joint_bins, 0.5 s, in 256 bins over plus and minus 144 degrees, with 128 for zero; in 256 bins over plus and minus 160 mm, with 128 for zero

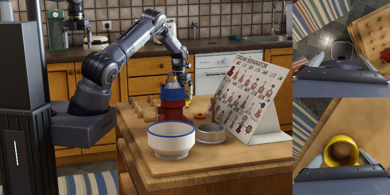R joints 15 55 -6 62 -17 57 5, 590 -382 826, 0 -1 -100, -25 -97 1, 110. L joints -36 18 1 95 -17 80 42, 374 50 1107, 0 0 -100, 0 -100 0, 110. Torso joints 511. Base. Camera -1249 -820 1328, 92 31 -26, 31 -95 -4

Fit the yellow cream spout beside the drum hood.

127 124 128 130 128 129 128 224 128 128 128 128 128 128 128 255 128 128 128 128
